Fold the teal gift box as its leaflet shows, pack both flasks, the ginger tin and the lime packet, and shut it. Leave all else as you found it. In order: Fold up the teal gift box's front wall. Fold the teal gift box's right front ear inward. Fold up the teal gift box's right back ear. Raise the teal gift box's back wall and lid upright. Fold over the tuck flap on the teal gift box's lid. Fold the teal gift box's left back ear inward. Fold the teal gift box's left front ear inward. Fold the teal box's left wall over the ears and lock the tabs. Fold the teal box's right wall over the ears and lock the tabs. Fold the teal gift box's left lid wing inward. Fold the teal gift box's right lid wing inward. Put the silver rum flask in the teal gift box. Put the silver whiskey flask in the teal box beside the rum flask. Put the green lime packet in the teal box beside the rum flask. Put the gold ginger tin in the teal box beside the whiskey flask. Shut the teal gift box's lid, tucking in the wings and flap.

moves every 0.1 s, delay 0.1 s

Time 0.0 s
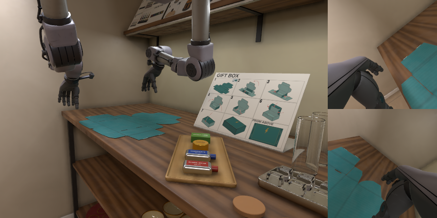C510 R485523546500600500440500580096t515488623i526605624m505606625r484606622l460602603e539492458 L392540510500600500560500420096t515512623i526395624m505394625r484394622l460398603e430482412

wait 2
L498500500501499500500
L495501499502497501500
L491501497503494501500
L489501496505492501500
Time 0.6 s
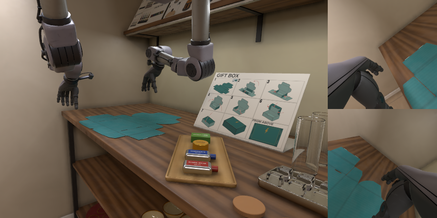C510 R485523546500600500440500580096t515488623i526605624m505606625r484606622l460602603e539492458 L391540510499600502562502422096t515512623i526395624m505394625r484394622l460398603e430482412

L486501496506490502500
L483501495508489503500
L480500494510487503500
L478499492511486503500
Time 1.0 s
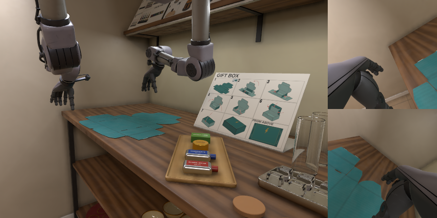C510 R485523546500600500440500580096t515488623i526605624m505606625r484606622l460602603e539492458 L384540509495599512574512433096t515512623i526395624m505394625r484394622l460398603e430484409

L476498491513486504500
L475496491516486504500
L475494489518486504500
L476491488519487504500
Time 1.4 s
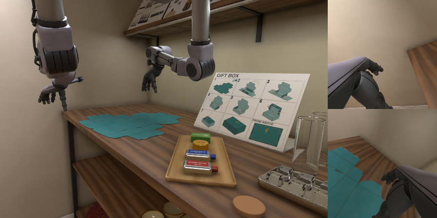C510 R485523546500600500440500580096t515488623i526605624m505606625r484606622l460602603e539492458 L373538506486594531585528455096t515512623i526395624m505394625r484394622l460398603e429487403

L477489487522488504500
L479486486524491504500
L482482486524494504500
L485475488527498505500
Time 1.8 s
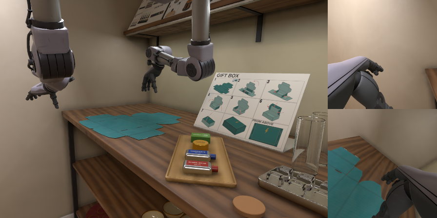C510 R485523546500600500440500580096t515488623i526605624m505606625r484606622l460602603e539492458 L363532501475578557588543480096t515512623i526395624m505394625r484394622l460398603e430491395

L491463493529505508500
L501447501527514514500
L514435510522522520500
L526434515515527525500e498501495
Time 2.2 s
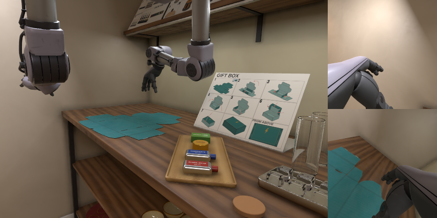C510 R485523546500600500440500580096t515488623i526605624m505606625r484606622l460602603e539492458 L361512501476546586578562489096t515512623i526395624m505394625r484394622l460398603e430494386

L535440513510529528500
L543448509505530528500
L546460502501530528500
L546474497496530527500
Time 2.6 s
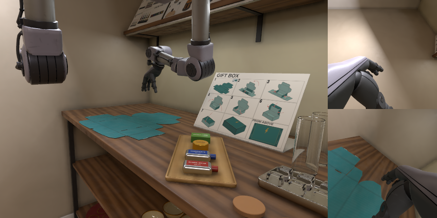C510 R485523546500600500440500580096t515488623i526605624m505606625r484606622l460602603e539492458 L378488505501530595539588472096t515512623i526395624m505394625r484394622l460398603e430494385

L543487490492529525500
L537497485488526523500
L531506480485523522500
L522512476482521520500
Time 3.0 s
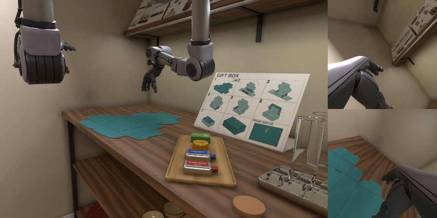C510 R485523546500600500440500580096t515488623i526605624m505606625r484606622l460602603e539492458 L396485500524548585491588453096t515512623i526395624m505394625r484394622l460398603e429494384

L515516472480518518500
L507517469479514517500
L502517467478511516500
L497515465477509514500
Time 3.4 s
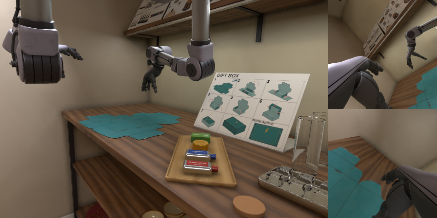C510 R485523546500600500440500580096t515488623i526605624m505606625r484606622l460602603e539492458 L402494486525576560457564436096t515512623i526395624m505394625r484394622l460398603e427494384

L494512464478506512500
L491510464479504511500
L491508466480503510500
L491505468482501509500
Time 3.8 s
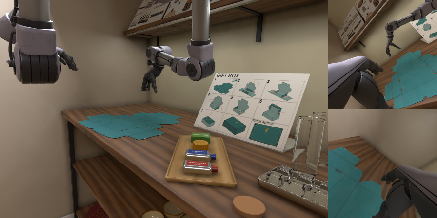C510 R485523546500600500440500580096t515488623i526605624m505606625r484606622l460602603e539492458 L399500469513594531443532424096t515512623i526395624m505394625r484394622l460398603e426493384

L491503471484500507500
L492502475486500505500
L493500479488499505500
L495500483491499504500
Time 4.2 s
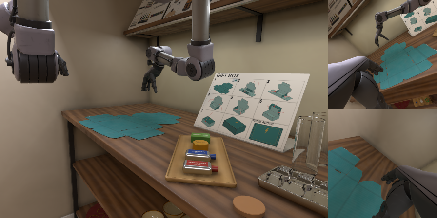C510 R485523546500600500440500580096t515488623i526605624m505606625r484606622l460602603e539492458 L394501456504600509441509419096t515512623i526395624m505394625r484394622l460398603e425493384

L497500488493499502500
L498499493496500501500
L499499497498500501500
hold
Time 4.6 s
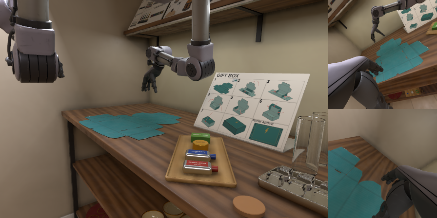C510 R485523546500600500440500580096t515488623i526605624m505606625r484606622l460602603e539492458 L393501451500600500442500418096t515512623i526395624m505394625r484394622l460398603e425493384

hold
R492493486500488500500
R484486471500477500500
R482483465500472500500
